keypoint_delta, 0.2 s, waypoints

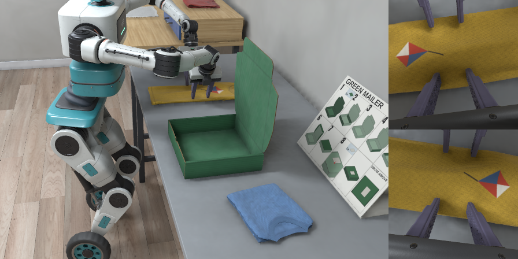R 54 795 1679, -10 88 46, 98 0 21, 55. L 25 795 1810, 10 88 -46, -98 0 -22, 52. Base. Camera 824, 2 50 87, 100 -3 0

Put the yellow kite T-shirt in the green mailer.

R500500500 L500500500496501499504501501 B500500500
